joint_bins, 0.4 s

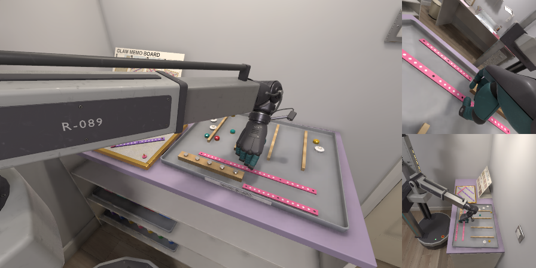R joints 22 78 207 -16 -112 152, 565 -272 34, 0 1 -100, -100 -7 0, 8, tips 17 29 104, 18 67 105, 6 37 87, -9 31 79, -18 32 70. Torso joints 674. Base. Camera 124 -349 458, 69 42 -58, 51 -86 -1

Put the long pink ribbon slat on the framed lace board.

128 126 130 128 130 128 21 128 128 128 128 128 128 128 128 128 128 128 128 128 128 128 128 128 128 128
